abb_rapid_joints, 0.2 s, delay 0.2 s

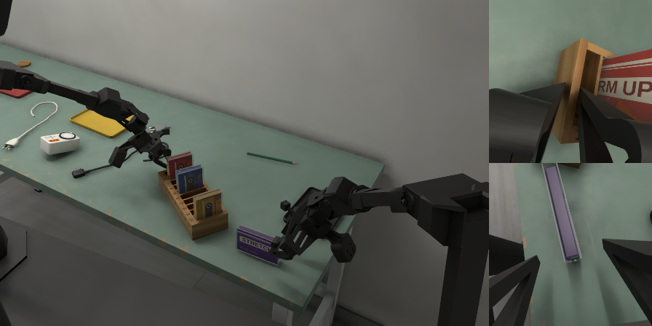R joints 41 14 117 41 30 102, 346 -130 869, 9 52 -85, 100 -8 5, 66. L joints 16 27 100 44 43 130, 502 241 850, 15 -54 -83, -60 -71 36, 13. Camera -352 -336 1603, 75 32 -58, 40 -92 2
T_ROB_R: MoveAbsJ [41.1,13.6,117.0,41.3,30.4,102.1], vmax, fine, tool0;
T_ROB_R: g_MoveTo 66.0;
T_ROB_L: MoveAbsJ [16.1,27.1,100.1,44.5,43.0,130.2], vmax, fine, tool0;
T_ROB_L: g_MoveTo 13.0;

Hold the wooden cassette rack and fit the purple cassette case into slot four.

T_ROB_R: MoveAbsJ [39.8,14.6,115.1,41.1,34.9,102.3], vmax, fine, tool0;
T_ROB_R: g_MoveTo 65.7;
T_ROB_L: g_MoveTo 3.0;
